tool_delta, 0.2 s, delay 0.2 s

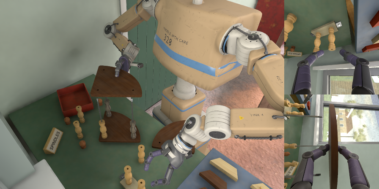R -103 503 689, -18 -9 -98, 1 -100 8, 5, tips 0 -11 145, 0 11 146. L 30 659 340, -60 77 -24, 37 0 -93, 42, tips 0 30 146, 0 -29 147. Base. Camera 802, 0 66 75, 100 0 0

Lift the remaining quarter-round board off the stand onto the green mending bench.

R536455438500514502495t500529481i500456467 L500500500t500500500i500501500 B500500500
